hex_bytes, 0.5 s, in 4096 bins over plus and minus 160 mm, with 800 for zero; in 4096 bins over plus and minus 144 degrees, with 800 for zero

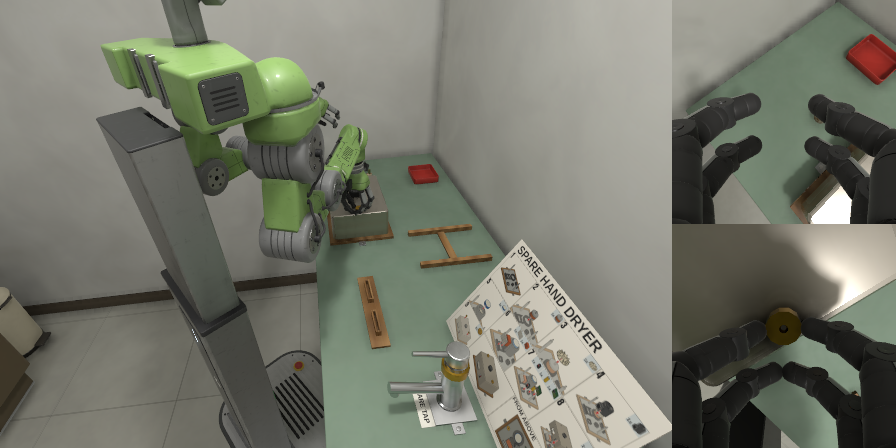R 17 677 1036, 0 100 0, 88 0 -48, 24, tips 17 -20 146, 18 20 147, -18 6 143, -18 -9 144. L -61 489 1402, 44 71 55, 79 0 -62, 34, tips 19 25 146, 18 -25 146, -18 -25 146, -18 25 147. Base. Camera 807, -5 58 82, 100 8 0

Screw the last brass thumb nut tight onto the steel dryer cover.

8007FE804800800800B978107BE8078008458028008E782980074682C800800800800800800BB3800800800800800800800800800800800800800800800
